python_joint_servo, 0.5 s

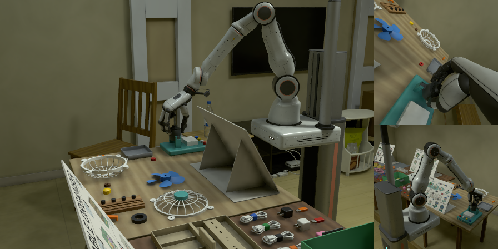R joints 23 13 128 74 15 -108, 576 -155 109, 3 -11 -99, 100 10 2, 48, tips 22 26 177, 35 93 178, 9 97 177, -15 61 80, -31 60 72. Torso joints 583. Base. Camera 1085 1624 631, -30 -92 -26, -95 31 -1
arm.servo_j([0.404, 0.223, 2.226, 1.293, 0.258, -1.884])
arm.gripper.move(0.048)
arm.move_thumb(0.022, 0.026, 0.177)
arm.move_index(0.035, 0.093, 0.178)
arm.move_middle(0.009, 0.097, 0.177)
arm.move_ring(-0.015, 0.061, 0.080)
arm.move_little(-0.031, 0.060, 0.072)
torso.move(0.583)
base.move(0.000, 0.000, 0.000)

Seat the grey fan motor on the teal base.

arm.servo_j([0.404, 0.217, 2.221, 1.242, 0.260, -1.833])
arm.gripper.move(0.033)
arm.move_thumb(0.023, 0.062, 0.169)
arm.move_index(0.032, 0.079, 0.174)
arm.move_middle(0.009, 0.082, 0.172)
